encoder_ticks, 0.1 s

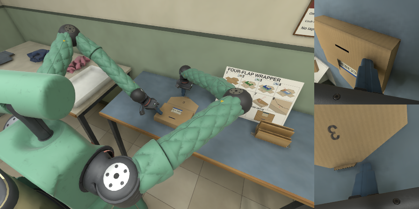R joints 98 33 -111 84 -82 74 -129, 894 -174 13, 0 0 -100, 5 100 0, 0. L joints 116 21 -129 126 46 -25 126, 609 -114 52, 26 -58 -77, 23 81 -53, 0. Torso joints 561. Base. Camera -29 -444 830, 63 35 -70, 45 -89 -4
3162,2425,780,3005,1117,2887,585,0,3365,2289,580,3484,2571,1760,3478,0,561,0,0,2048

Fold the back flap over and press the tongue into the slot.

3161,2426,780,3006,1116,2885,585,0,3360,2280,575,3478,2574,1758,3476,0,560,0,0,2048
